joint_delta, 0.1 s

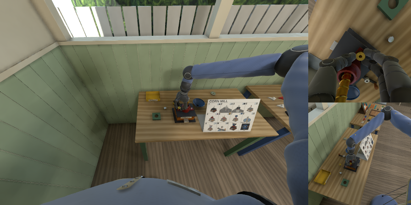R joints 95 31 -117 99 -65 0 114, 760 -162 888, 0 0 -100, 73 68 0, 16, tips 0 -21 176, 15 20 179, -15 16 177. Torso joints 800. Base. Camera 138 2 1614, 67 8 -74, 11 -99 0

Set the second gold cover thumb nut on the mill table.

R503500501504497501499485t500511496i500489496m500495498 B500500500
